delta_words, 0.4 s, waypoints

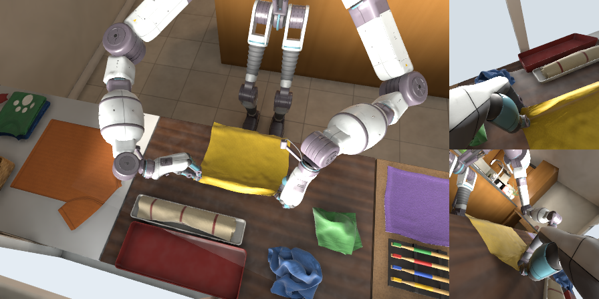R -174 969 386, 46 88 -9, 87 -43 23, 0, tips 20 53 153, 31 66 156, 6 61 155. L 133 974 304, -21 96 19, 25 -14 96, 0, tips 21 -48 154, 31 -62 155, 5 -58 153. Base. Camera 1812, -6 89 45, 100 7 0

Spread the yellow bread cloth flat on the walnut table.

R right 6 up 17 away 24 tipaway 0t505529487i498478490m501489494 L right 7 up 19 away 24 tipnear 7 tipright 1t505467486i498521491m501507495 B500500500
